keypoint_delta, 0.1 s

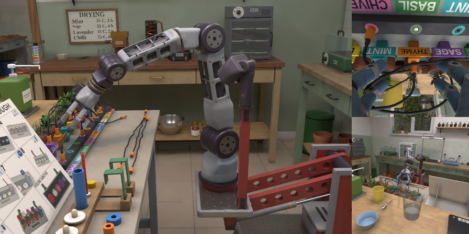R -385 382 1188, -66 75 -2, 4 1 -100, 74, tips 18 -43 147, 18 47 146, -18 47 146, -18 -46 147. Base. Camera 1295, -1 30 95, 100 2 0

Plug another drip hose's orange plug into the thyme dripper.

R530460536516511486525520518t500504499i500488500m500488500r500511500 B500500500
